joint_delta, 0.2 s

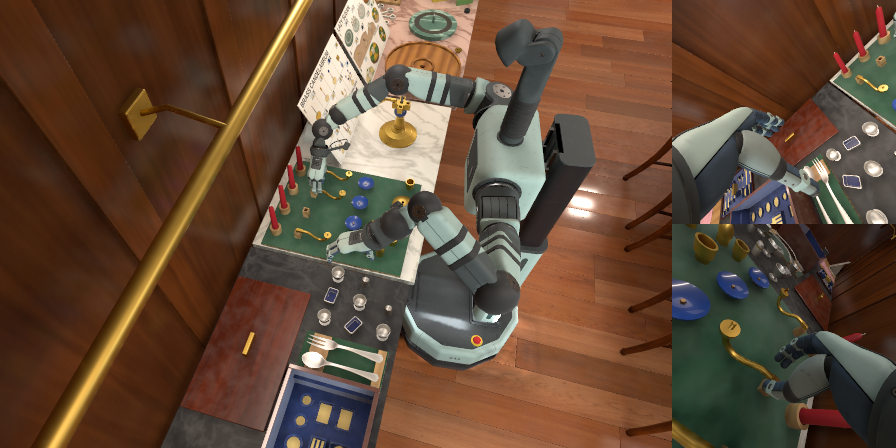R joints 103 5 18 58 -24 -40 -69, 594 -51 73, 0 0 -100, 11 99 0, 28, tips 13 19 105, 20 59 105, 5 60 105, -9 33 56. L joints 170 70 47 115 84 -11 -50, 424 370 354, 0 0 -100, -100 -1 0, 81, tips 13 10 103, 18 -89 104, 3 -89 105, -11 -90 102. Torso joints 717. Base. Camera 347 940 1344, 11 -55 -83, -99 -16 -2

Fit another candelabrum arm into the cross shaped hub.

R500501500502501503501501t500500500i501500500m500500499r500500500 L499500500499499500499500 B500500500
